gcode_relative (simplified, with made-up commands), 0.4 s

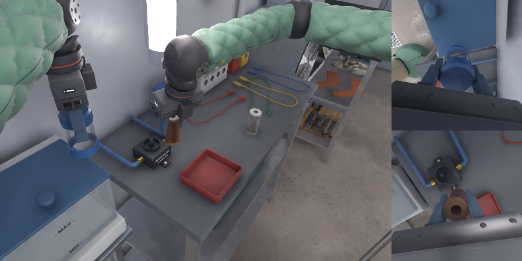R 696 76 135, 24 -7 -97, -29 -96 0, 35. L 754 279 232, -1 0 -100, 89 -46 -1, 55. Base. Camera 355 485 562, 42 -65 -64, -81 -58 6

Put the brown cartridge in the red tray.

T1 G91 G1 X-82.2 Y-14.9 Z-23.7 A0.0 B0.0 C0.0 S25.5
T2 G91 G1 X0.4 Y-0.2 Z-0.2 A0.0 B0.0 C0.0 S44.6
